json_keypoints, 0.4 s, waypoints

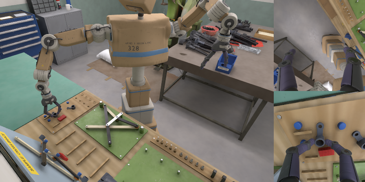R 195 -647 24, 12 7 -99, -48 88 0, 25, tips 0 -20 146, 0 21 146. L 446 308 445, 0 0 -100, 0 -100 0, 126, tips 0 75 146, 0 -74 147. Base. Camera 1147 -311 900, -76 20 -61, 24 97 3
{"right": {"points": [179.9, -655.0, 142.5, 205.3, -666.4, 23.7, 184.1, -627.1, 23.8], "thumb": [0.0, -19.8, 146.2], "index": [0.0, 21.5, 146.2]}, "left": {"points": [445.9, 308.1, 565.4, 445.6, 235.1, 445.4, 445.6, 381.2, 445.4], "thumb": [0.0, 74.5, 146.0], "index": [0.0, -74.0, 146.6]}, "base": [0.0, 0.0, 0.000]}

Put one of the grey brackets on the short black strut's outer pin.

{"right": {"points": [180.6, -654.4, 150.5, 202.0, -658.4, 31.7, 188.8, -634.0, 31.7], "thumb": [0.0, -2.9, 139.6], "index": [0.0, -1.9, 136.5]}, "left": {"points": [445.9, 308.1, 565.4, 445.6, 234.9, 445.5, 445.7, 381.0, 445.4]}}
